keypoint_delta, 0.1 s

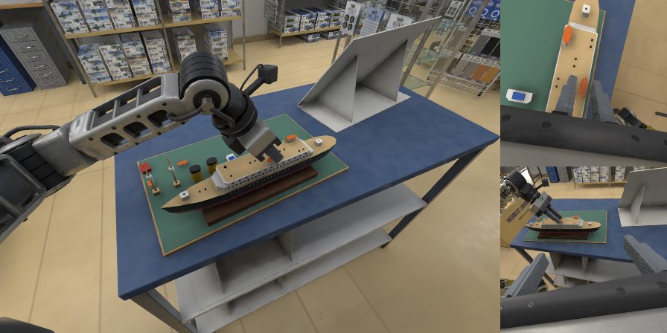R 382 115 139, -59 40 70, 74 -8 67, 110. L 45 307 336, 50 82 27, 48 0 -87, 22. Base. Head 13 46. Camera 446, 0 72 69, 100 0 0

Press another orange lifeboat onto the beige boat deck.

R500500500 L489471502509502489473502529 B500500500
